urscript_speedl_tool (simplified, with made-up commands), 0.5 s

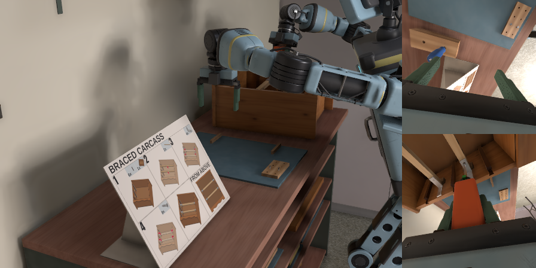R 308 450 1952, -26 91 -32, 78 0 -63, 42. L 45 477 1486, -1 100 -1, 92 1 -40, 110. Base. Camera 750, -1 36 93, 100 2 0

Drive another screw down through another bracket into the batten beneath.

right: speedl(in_tool([0.002, -0.001, 0.010, 0.00, 0.00, 0.00]), a=5)
right: rq_move(181)
left: speedl(in_tool([0.000, 0.000, 0.000, 0.00, 0.00, 0.00]), a=5)
left: rq_move(0)
set_base([0.000, 0.000, 0.000])
